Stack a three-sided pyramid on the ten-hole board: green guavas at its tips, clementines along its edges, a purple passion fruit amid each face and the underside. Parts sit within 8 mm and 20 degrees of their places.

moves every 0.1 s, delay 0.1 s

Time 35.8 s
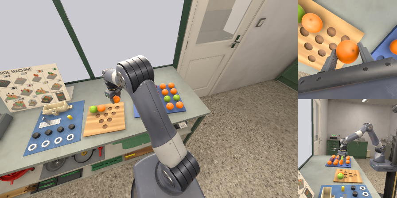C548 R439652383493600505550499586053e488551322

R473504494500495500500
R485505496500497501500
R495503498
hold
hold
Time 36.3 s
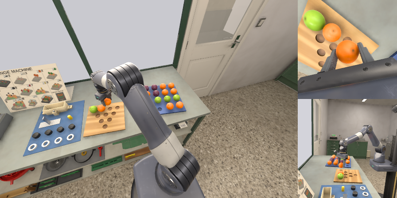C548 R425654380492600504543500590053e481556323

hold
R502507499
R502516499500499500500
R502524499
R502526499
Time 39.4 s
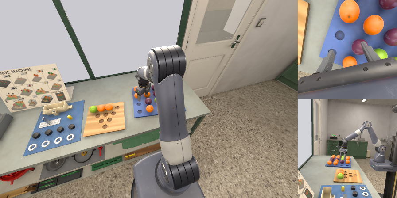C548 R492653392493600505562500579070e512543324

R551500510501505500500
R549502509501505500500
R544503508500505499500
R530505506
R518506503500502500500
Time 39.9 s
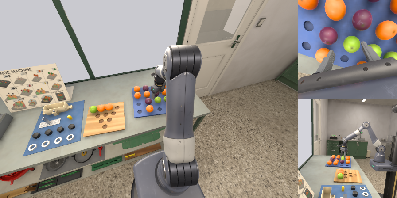C548 R517654397493600506569500573070e524543327

R507503500
R502501499
hold
hold
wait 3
R499499499
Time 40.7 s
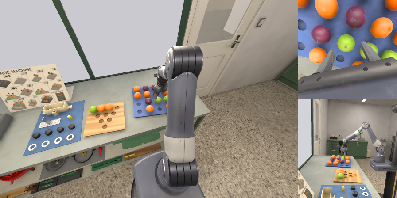C548 R520656397493600506570500572070e526544328

hold
R500500499
hold
hold
R500507499500500499496
R499516498
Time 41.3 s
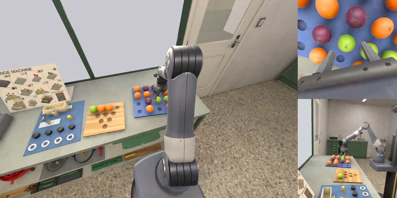C548 R520656397493600506570500572070e526544328

R498524499
R498527500501500500496
R499523500
R500515500500500500496
R500506499
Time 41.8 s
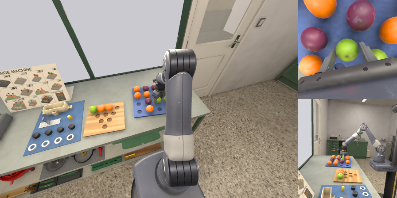C548 R519669397494600506569499572059e525549334

R500501499500500500496
hold
R501499499500500500496
hold
R500499499500500500496
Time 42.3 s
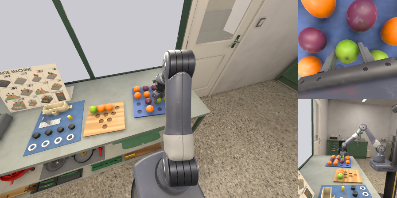C548 R519670397494600506569500572054e525550335

hold
R500499500500500500496
R501498500
R501492499
R500484499
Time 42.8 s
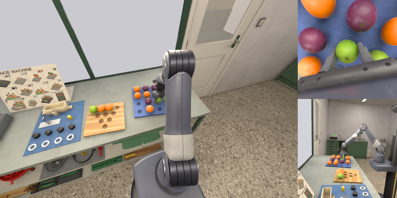C548 R519670397494600506569500572053e525550335

R495474498500499500506
R488465497
R474466494500497500500
R461474492500496501500
R453483491500495501500
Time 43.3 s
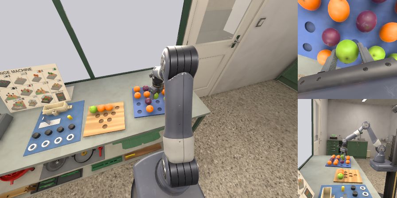C548 R510655396494600506567500574053e522544327

R451490490500495500500
R449494489500494500500
R451496490500494501500
R451496490500495501500
R451496490500495501500
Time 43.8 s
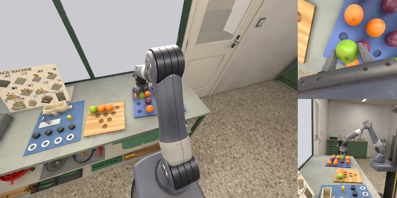C548 R483650391494600505559500581053e511542323

R449496490500495501500
R450497490500495501500
R451498490500494500500
R451499490500494500500
R453503491500495501500
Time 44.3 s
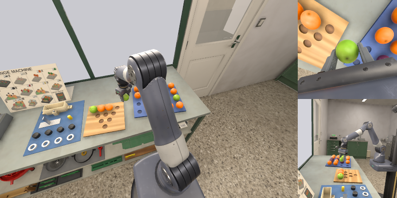C548 R455649386493600504551500586053e499545322

R460507492500496501500
R473510494500497501500
R488510497
R497506499
hold
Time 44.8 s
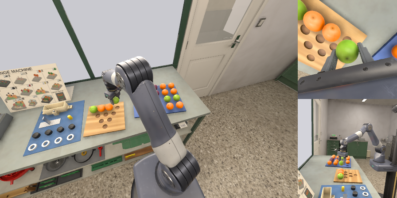C548 R440654383492600504546500589053e489551323

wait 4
R503498499
hold
hold
hold
R501508499500499500500
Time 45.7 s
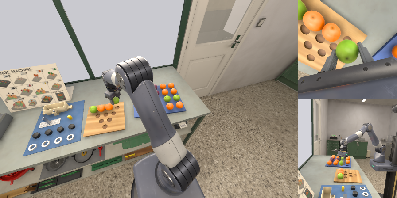C548 R440654383492600504546500589053e489551323

R501517499
R501525499
R501527498
R501523499
R501515500501500500500
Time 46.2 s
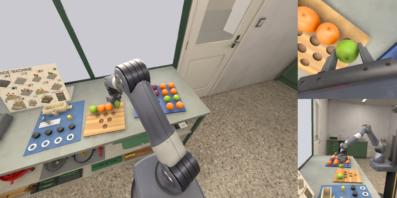C548 R440664382492600504545500589053e486556326

R501509499
R501504499500500500513
hold
hold
R501499499
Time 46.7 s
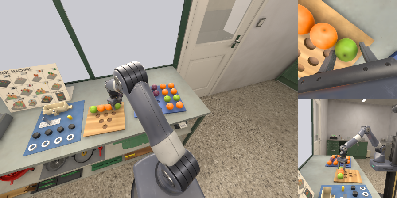C548 R440669382492600504545500589066e485558328

hold
hold
R502493499
R503486499
R507476501500501500500
R513469506500502500504
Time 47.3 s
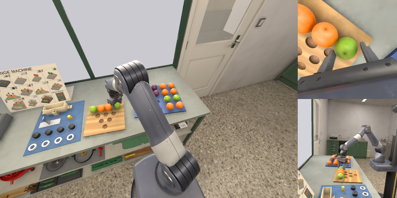C548 R440667382492600504545500589066e486556327

R524471514500504500500
R534479522500507500500
R539487527500508500500
R541493529500508500500
R542496530500508500500
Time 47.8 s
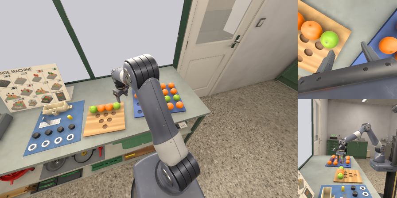C548 R454654391493600505553500585070e495551327

R541498528500508500500
R538501527501508500500
R533503524501507500500
R523504516500505500500
R514505509500504500500
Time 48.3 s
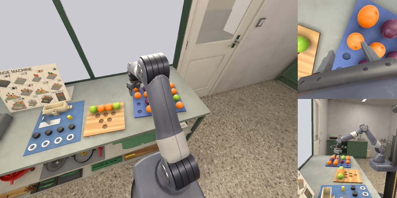C548 R474654407493600506565500576070e504554334

R506503503
hold
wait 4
R500499499
hold
R500499499
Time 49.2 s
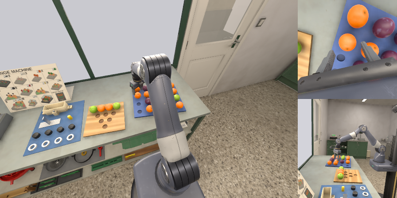C548 R478656409493600506568500573070e506555336

hold
hold
R500507500500500500496
R500516501
R499525501500500500495
R499528501500500500496
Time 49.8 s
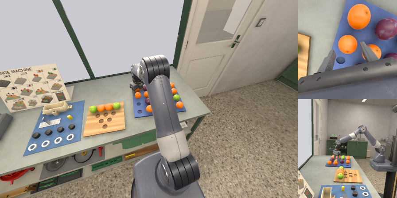C548 R478661410494600506568500573064e505557338

R500522501500500500496
R500514500500500500496
R500505499501500500496
R501501499500500500496
R501500499500500500496
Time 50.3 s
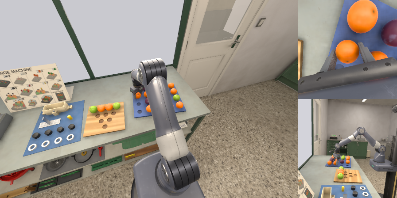C548 R477670410494600506568500573056e504562341

hold
R500499499500500500496
hold
R501499499500500500506
R501499499
R501498499
R501492499
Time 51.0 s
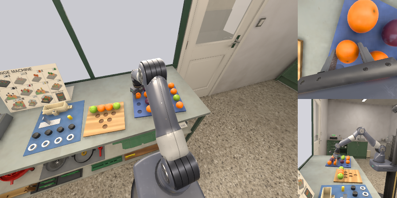C548 R477670410494600506568500573053e504562341

R500484499
R495472496
R489463492500502500500
R477467483500505500500
R466477475500507500500
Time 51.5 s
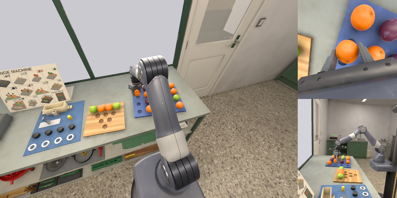C548 R475659408494600506569500572053e504556337

R459486471500508500500
R457492469499508501500
R458496470500508501500
R458498470500508500500
R458498469500508500500
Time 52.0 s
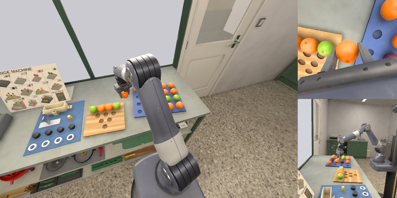C548 R453652394495600507579500561053e494551327

R457498469500508501500
R457498469500508501500
R458499470499508501500
R458499470499508501500
R458499470500508500500
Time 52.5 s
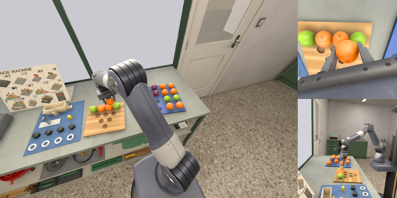C548 R429651377496600508587500549053e483552319

R460500471500508500500
R464503473500507501500
R475504482500505501500
R487505490500503501500
R495503496
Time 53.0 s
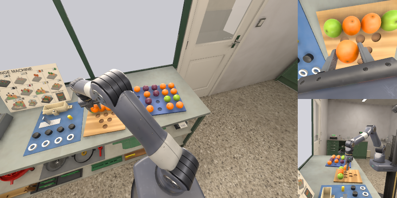C548 R409653363497600508593500536053e472557313

hold
R501499499500500500500
hold
R501500500
R501507501
R501515501500501500500
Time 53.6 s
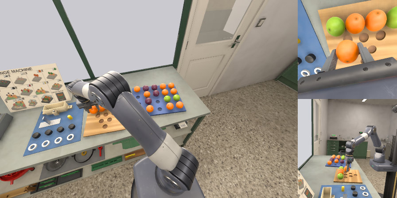C548 R407654362497600508594500535053e471558313

R501523501
R501527500
R501523500500500500500
R501515499
R501507499
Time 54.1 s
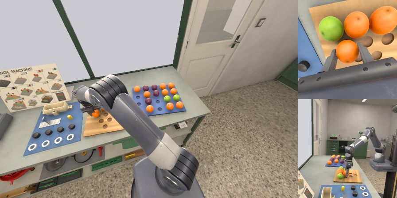C548 R407666363497600508594500534053e468564316

R502503499500500500513
hold
hold
R501499500
hold
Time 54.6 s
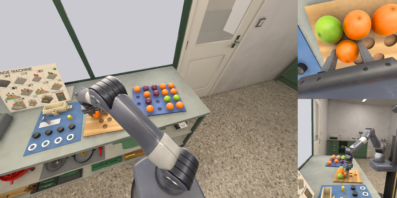C548 R407669363497600508594500534053e467565316

hold
R501499499
hold
hold
R501492499
R502483499
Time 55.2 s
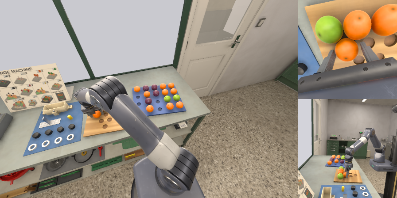C548 R407669363497600508594500534066e467565316

R509474499
R518469502500500500504
R532473508
R544481513
R550489515500499500500
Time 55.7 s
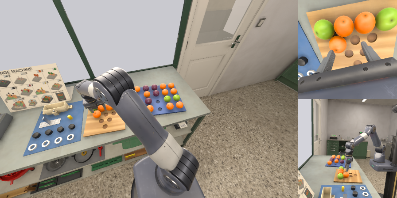C548 R417656365497600508594500534070e474556314

R551494516
R552497516
R552499516
R551499516
R552498517500499500500
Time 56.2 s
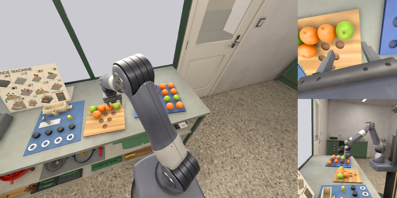C548 R445654374497600508594500535070e490546316

R551498516
R552499516
R550499516
R551499517
R552499517500499499500
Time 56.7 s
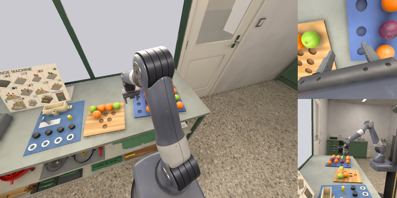C548 R473653383496600508593501536070e503542319

R551500516
R549501515
R544503514
R531505510
R518506506
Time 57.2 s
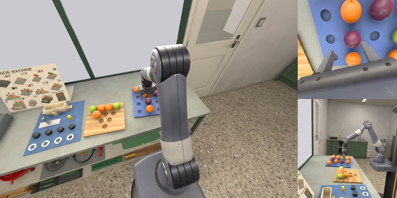C548 R498654392497600507593501537070e515542323

R508504502
hold
R500499499501500500500
R500499499
hold
